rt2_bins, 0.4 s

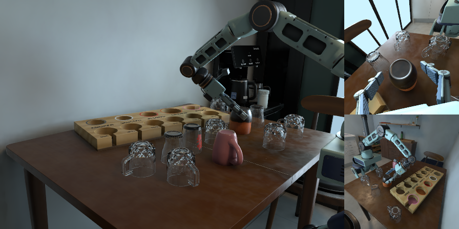R 488 -137 82, -57 -51 -64, -66 75 0, 117. Camera -81 898 373, 65 -71 -26, -73 -68 2

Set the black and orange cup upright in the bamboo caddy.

0 128 128 107 129 127 128 39
